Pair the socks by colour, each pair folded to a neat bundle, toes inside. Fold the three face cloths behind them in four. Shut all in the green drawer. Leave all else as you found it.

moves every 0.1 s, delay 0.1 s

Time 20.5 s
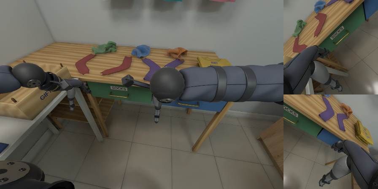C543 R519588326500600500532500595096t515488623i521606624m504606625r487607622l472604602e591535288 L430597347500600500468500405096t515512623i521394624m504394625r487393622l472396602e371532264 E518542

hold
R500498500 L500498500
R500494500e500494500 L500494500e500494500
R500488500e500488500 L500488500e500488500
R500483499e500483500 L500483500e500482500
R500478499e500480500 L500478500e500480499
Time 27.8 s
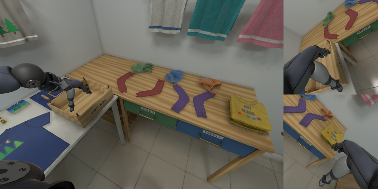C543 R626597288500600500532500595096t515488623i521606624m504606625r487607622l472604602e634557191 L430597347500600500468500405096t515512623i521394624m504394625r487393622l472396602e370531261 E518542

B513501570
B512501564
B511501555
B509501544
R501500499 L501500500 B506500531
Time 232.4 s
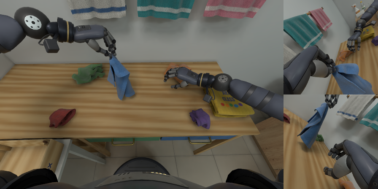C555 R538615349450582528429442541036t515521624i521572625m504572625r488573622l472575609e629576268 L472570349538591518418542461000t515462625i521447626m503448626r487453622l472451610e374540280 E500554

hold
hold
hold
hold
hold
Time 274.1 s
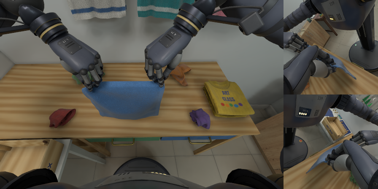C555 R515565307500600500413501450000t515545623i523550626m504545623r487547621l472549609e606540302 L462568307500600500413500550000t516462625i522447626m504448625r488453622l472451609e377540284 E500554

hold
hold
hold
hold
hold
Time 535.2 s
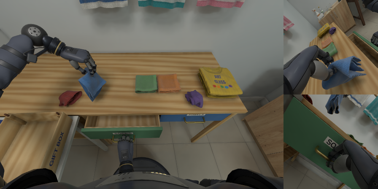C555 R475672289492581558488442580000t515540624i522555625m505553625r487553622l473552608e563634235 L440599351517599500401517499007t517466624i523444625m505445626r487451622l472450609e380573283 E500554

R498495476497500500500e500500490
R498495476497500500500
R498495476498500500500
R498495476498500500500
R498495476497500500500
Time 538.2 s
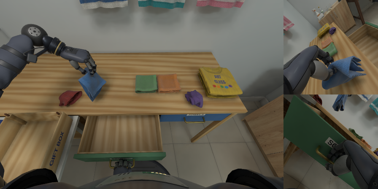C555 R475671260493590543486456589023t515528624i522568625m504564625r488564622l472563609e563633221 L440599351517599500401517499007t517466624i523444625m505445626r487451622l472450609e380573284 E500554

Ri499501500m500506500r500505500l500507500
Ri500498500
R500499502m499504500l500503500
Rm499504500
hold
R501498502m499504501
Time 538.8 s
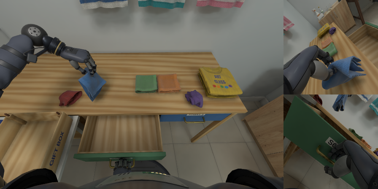C555 R475671260493590543486456589028t515525624i521568625m504568624r488568622l472571609e563633221 L440599352517599500401517499007t517466624i523444625m505445626r487451622l472450609e380573284 E500554

R502491504500501500500
R504481505m500504501
R504467505
R504456503e502499498
R504451503501499500500e501500500
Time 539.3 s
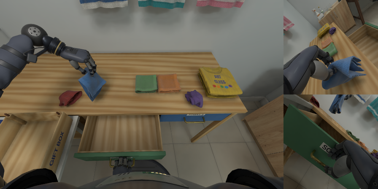C555 R476658260493590543487456589028t515525624i521568625m504569625r488568622l472571609e564632219 L440599352517599500401517499007t517466624i523444625m505445626r487451622l472450609e380573284 E500554

R505454507503498500500
R508468521507498501500m500500501
R510483535511499502500m500498500
R511493544511499502500m500497499
R511497546509499502500m500498499e517501533
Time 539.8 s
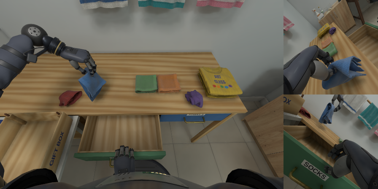C555 R480644274490583554485445582029t515525624i521568625m504570625r488568622l472571609e569633226 L440599351517599500401517499007t517466624i523444625m505445626r487451622l472450609e380573284 E500554

R512498546506498501500m500499500e518499534
R512497547504497501500e518497532
R512497547502497501500e518496530
R513496546501496500500e519494530
R519492542499494499500e527489530
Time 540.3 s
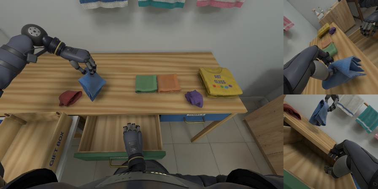C555 R486642299486580559482439577028t515525624i521568625m504569625r488568622l472571609e578631244 L440599351517599500401517499007t517466624i523444625m505445626r487451622l472450609e380573284 E500554

R526489537497491498500e536483530
R532485531495488497500e546476531
R536483527494486496500e551468531
R537482525493486495500e553459531
R537482525493486495500e552451529
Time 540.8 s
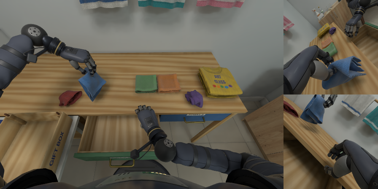C555 R503635315480586547461448576028t515525624i521568625m504569625r488568622l472571609e602617260 L440599351517599500401517499007t517466624i523444625m505445626r487451622l472450609e379573284 E500554

R536482525493485495500
R536482524492485496500
R537481524492485496500
R537482524492486495500
R534484523493487495500
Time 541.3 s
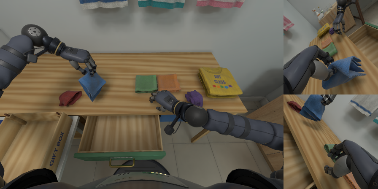C555 R522626327477593530437463568028t515525624i521568625m504569625r488568622l472571609e625586269 L440599351517599500401517499007t517466624i523444625m505445626r487451622l472450609e379573284 E500554

R531485521493488496500
R529487518493488497500e514452504
R528489515495487496500
R528491512496487495500
R528493508497486495500
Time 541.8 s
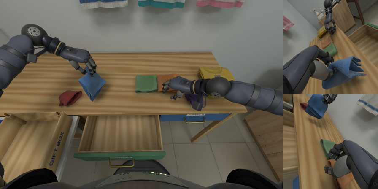C555 R539619336480597516420475555028t515525624i521568625m504569625r488568622l472571609e631563271 L440599351517599500401517499007t517466624i523444625m505445626r487451622l472450609e380573284 E500554

R528495505498485495500 Lm500512495
R528496504498484495500
R527496504498483495500 Li497516493
R527497504498483494500 Lt502468486r500501500
R527496504498483494500
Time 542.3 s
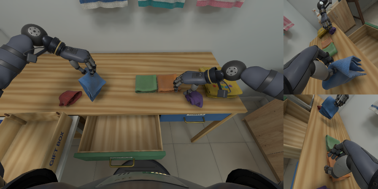C555 R554617338486599507406485530028t515525624i521568625m504569625r488568622l472571609e632560269 L440599351517599500401517499006t516466624i522444625m504446627r487451622l472450609e379573284 E500554

R527496504499484495500e497496507 Li498517493
R527496504499484495500
R527496504498484494500
R527497504498484494500
R525497504499486495500
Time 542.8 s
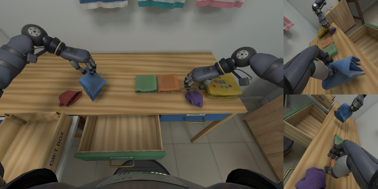C555 R569615340494600502400494501028t515525624i521568625m504569625r488568622l472571609e631559273 L440599351517599500401517500006t516466624i521444626m504446627r487452622l472450609e379573284 E500554

R521497503499488495500
R516497502499490496500
R511498501499493497500
R506499501
hold
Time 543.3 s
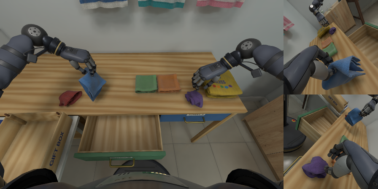C555 R577614341500600500401500486028t515525624i521568625m504569625r488568622l472571609e629559276 L440599351517599500401517500006t516466624i521444626m504446627r487452622l472450609e380573284 E500554

hold
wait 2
L500499500
R500496500e500493501 L500495500e500495500
R500488500e500486501 L500488500e500488500
R500480500e500481500 L500481500e500481500
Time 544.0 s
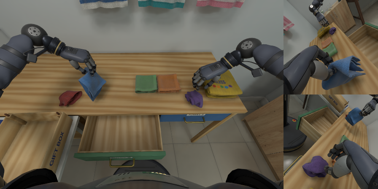C555 R577614341500600500401500486028t515525624i521568625m504569625r488568622l472571609e629557276 L440599351517599500401517500006t516466624i521444626m504446627r487452622l472450609e380572284 E500554

R500475499e500478500 L500475499e500478500
R500473499e500476500 L500472499e500476501
R500475500e500477500 L500475500e500477500
R500478500e500478500 L500478500e500478500
R500479500e500479500 L500479500e500479500
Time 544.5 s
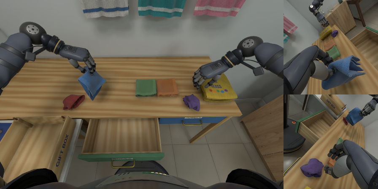C555 R577612341500600500401500486028t515525624i521568625m504569625r488568622l472571609e629557276 L440598352517599500401517499006t516466624i521444626m504446627r487452622l472450609e380571284 E500554

R500478500e500479500 L500479500e500479500
R500478500e500479500 L500478500e500479500
R500480499e500479500 L500479500e500479500
R500483499e500480500 L500482500e500480499
R500488500e499483501 L500488500e500484499
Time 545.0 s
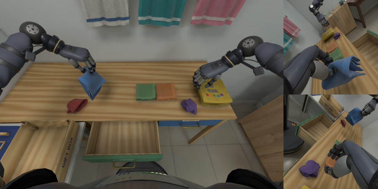C555 R577612341500600500401500486028t515525624i521568625m504569625r488568622l472571609e629557276 L440597352517599500401517500006t516466624i521444626m504446627r487452622l472450609e380571284 E500554

Le500492499
hold
hold
hold
L500499499
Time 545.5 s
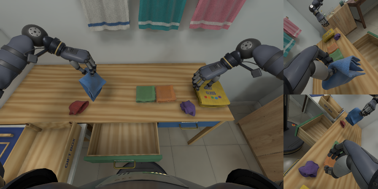C555 R577614341500600500401500486028t515525624i521568625m504569625r488568622l472571609e629558276 L440599352517599500401517500006t516466624i521444626m504446627r487452622l472450609e380573284 E500554

hold
hold
hold
hold
L507503495500499500500
L515507490500498500500
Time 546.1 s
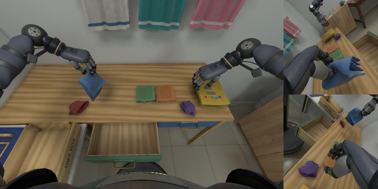C555 R577614341500600500401500486028t515525624i521568625m504569625r488568622l472571609e629558276 L440599351517599500401517499006t516466624i521444626m504446627r487452622l472450609e379573283 E500554

L524510484500498501500
L529512481500497501500
L532514479500496501500
L532514479500496500500
L531514479500497500500
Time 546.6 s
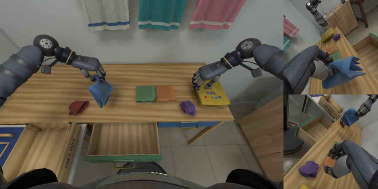C555 R577614341500600500401500486028t515525624i521568625m504569625r488568622l472571609e629558276 L454606342516599501401516494006t516466624i521444626m504446627r487452622l472450609e378576280 E500554

L531515479499497500500
L532514479500496501500
L532514479500496501500e503505502
L532514479500497500500e505506504
L532514479500497500500m501512494
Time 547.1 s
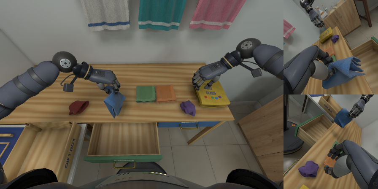C555 R577614341500600500401500486028t515525624i521568625m504569625r488568622l472571609e629558276 L471614331514599502402515488006t515466624i521444625m504446627r487452622l472450609e380580280 E500554

L531514479500496501500
L531515478500496501500
L530515478500497500500
L530515478500497500500
L530515477500497500500
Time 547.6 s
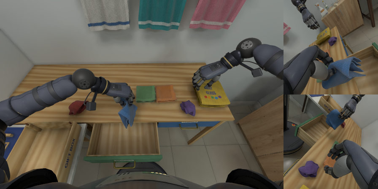C555 R577614341500600500401500486028t515525624i521568625m504569625r488568622l472571609e629558276 L487621320514599503403514482006t515466624i521444625m504446627r487452622l472450609e386587284 E500554

L530515477500497500500
L529515477500497500500
L529516477500497500500
L528518478500497500500
L525522479500498500500
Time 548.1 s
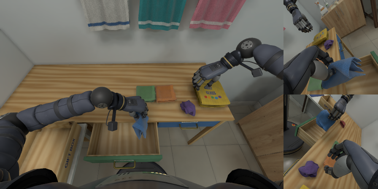C555 R577614341500600500401500486028t515525624i521568625m504569625r488568622l472571609e629558276 L503630307514599503404514476006t514466624i521444625m504446627r487452622l472450609e397600285 E500554

L519529484500498500500r501501499
L513535489
L507538494
L503539498
L500540499
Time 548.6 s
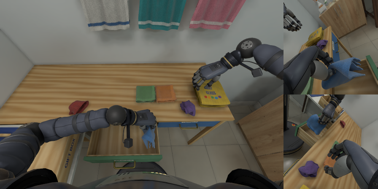C555 R577614341500600500401500486028t515525624i521568625m504569625r488568622l472571609e629558276 L511647301513599503404514474006t514466624i521444625m504446627r488452622l472450609e403609279 E500554

L500539500
L500537500
L500533500
L499525500
L499518500500499500500
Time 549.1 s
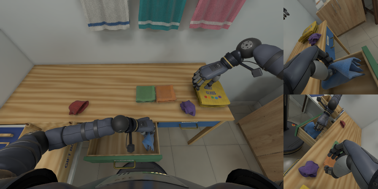C555 R577614341500600500401500486028t515525624i521568625m504569625r488568622l472571609e629558276 L511667301513599503404514474006t514466624i521444625m504446627r488452622l472450609e404614274 E500554

L500509500
hold
hold
hold
hold
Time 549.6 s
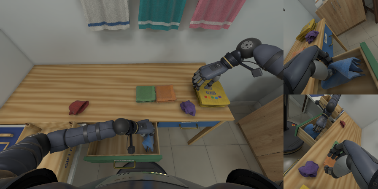C555 R577614341500600500401500486028t515525624i521568625m504569625r488568622l472571609e629558276 L511670301513599503404514474006t514466624i521444625m504446627r488452622l472450609e405614274 E500554

hold
hold
hold
hold
hold
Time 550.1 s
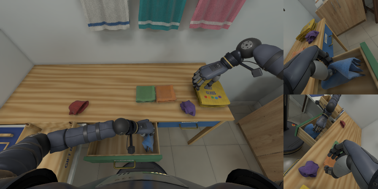C555 R577614341500600500401500486028t515525624i521568625m504569625r488568622l472571609e629558276 L511670301513599503404514474006t514466624i521444625m504446627r488452622l472450609e405614273 E500554

hold
hold
hold
Le499497504
Le498490514
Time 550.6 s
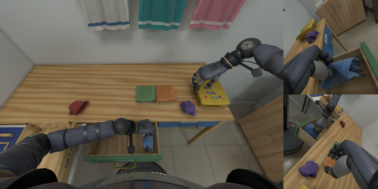C555 R577614341500600500401500486028t515525624i521568625m504569625r488568622l472571609e629558276 L511670301513599503404514474006t514466624i521444625m504446627r488452622l472450609e405614274 E500554

Le497483523
Le498479528
Le500477528
Le502477527
L500500500e504477526
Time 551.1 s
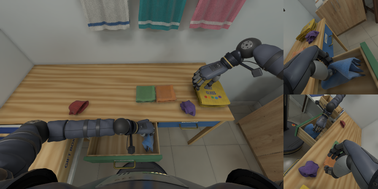C555 R577614341500600500401500486028t515525624i521568625m504569625r488568622l472571609e629558276 L511670301513599504404514474006t514466624i521444625m504446627r488452622l472450609e404604287 E500554

Le506478525
Le507478524
Le507481520
hold
hold
